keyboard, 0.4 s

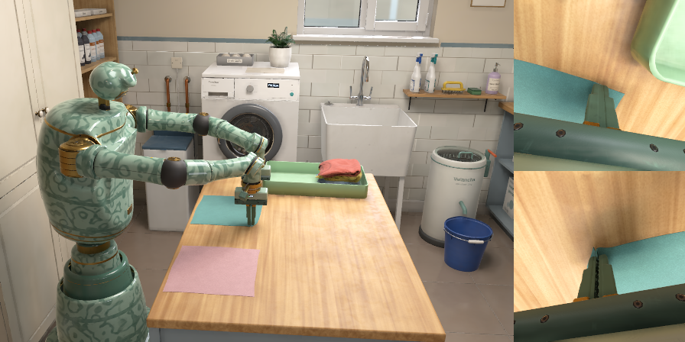R -10 765 1498, 0 100 1, -100 0 6, 2. L 7 761 1711, 1 100 -1, 100 -1 -7, 0. Base. Camera 778, 0 36 93, 100 -1 0

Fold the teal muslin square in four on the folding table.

R> z2 L> d1 r2
